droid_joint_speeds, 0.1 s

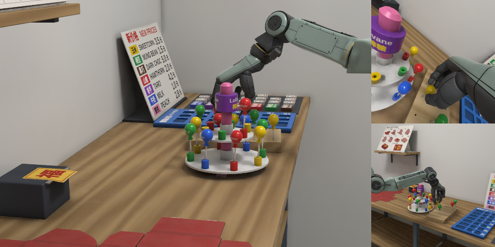R joints 31 24 79 22 -74 -37, 665 -248 951, 0 0 -100, 100 9 0, 25, tips 19 34 149, 31 79 150, 8 78 150, -13 48 79. Torso joints 777. Base. Camera 317 1330 1324, 28 -93 -24, -96 -29 -2

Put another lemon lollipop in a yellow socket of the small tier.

[0.00, -0.01, -0.01, 0.00, 0.02, -0.01, 0.83, 0.001, 0.013, 0.000, 0.000, -0.033, 0.000, 0.000, 0.000, 0.000, 0.000, 0.000, 0.000, 0.000, 0.000, 0.000, 0.00]
